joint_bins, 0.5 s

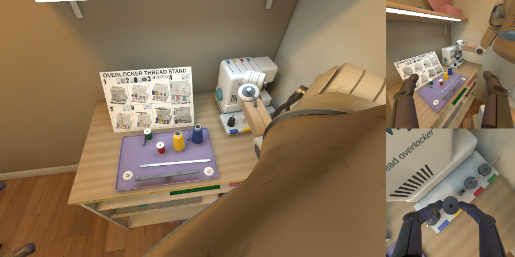R joints 4 20 35 88 37 -85 97, 262 -672 134, 7 -40 -91, -99 -17 0, 28, tips 0 -22 145, 0 23 146. L joints 26 44 -20 109 -62 29 134, 346 110 392, 1 -99 -14, -100 -1 -2, 126, tips 0 75 146, 0 -74 147. Torso joints 662. Base. Head -48 52. Camera 65 -57 725, 41 -46 -79, -74 -67 0

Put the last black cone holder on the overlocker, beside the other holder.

144 108 153 89 108 177 121 26 128 128 128 128 128 128 128 128 128 128 128 128 128 255 128 128 128 128 128 128 128 128 128 128 128 128
